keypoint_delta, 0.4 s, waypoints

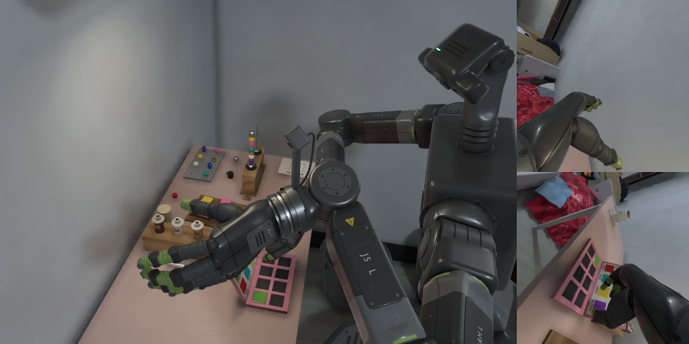R 51 765 712, -57 80 19, -31 0 -95, 24, tips 15 20 124, 15 74 126, 6 44 74, -10 40 66, -22 39 60. L -104 407 401, -93 25 27, 28 0 96, 96, tips 15 12 123, 21 -106 124, 4 -106 125, -13 -107 122, -28 -104 102. Base. Camera 824, 2 60 80, 100 -3 0

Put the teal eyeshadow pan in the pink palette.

R485500588508499512500500515t500500500i500500500m500500500r500500499l501501499 L500500499500500501500500501 B500500500
